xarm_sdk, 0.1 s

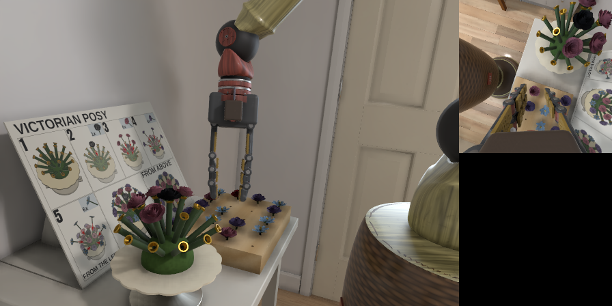R 442 -17 151, -4 22 -97, 99 12 -1, 41. Base. Camera 368 641 390, 11 -96 -25, -99 -14 7
arm.set_servo_cartesian([442.2, -17.2, 150.5, -179.3, -12.8, 96.8])
arm.set_gripper_position(262)
base.move(0.0, 0.0, 0.0)

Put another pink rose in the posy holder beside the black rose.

arm.set_servo_cartesian([439.8, -23.7, 117.6, -180.3, -14.1, 97.0])
base.move(0.0, 0.2, 0.0)
